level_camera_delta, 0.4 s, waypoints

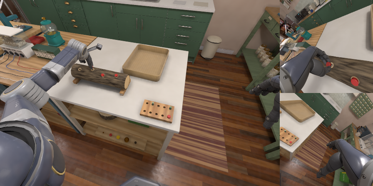R 349 305 206, 0 100 0, 27 0 96, 96, tips 15 -12 123, 21 106 124, 4 106 125, -13 107 122, -28 104 102. L -321 522 673, 2 100 7, 40 5 -92, 12, tips 15 -31 124, 24 -58 125, 6 -58 125, -11 -42 56, -22 -42 51. Camera 670, 0 77 64, 100 0 0

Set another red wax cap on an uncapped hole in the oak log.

R500500500500500500500 L500505501499500500488t501490497i499506498m500505498r500500500l500500500
